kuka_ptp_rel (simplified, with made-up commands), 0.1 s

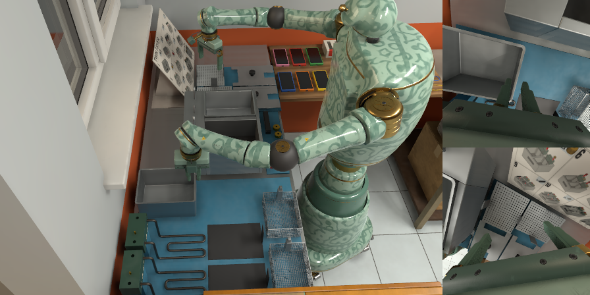R joints 78 38 -60 63 112 -124 19, 587 -340 192, 0 0 -100, 70 -71 0, 110. L joints 85 26 -82 51 114 -104 -29, 618 258 148, 0 0 -100, -100 -6 0, 22. Torso joints 368. Base. Camera 490 1076 1226, 3 -66 -75, -100 -3 -1

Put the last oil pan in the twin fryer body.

L: PTP_REL {A1 -0.65, A2 -0.39, A3 0.08, A4 -0.89, A5 -0.73, A6 0.87, A7 -0.89}
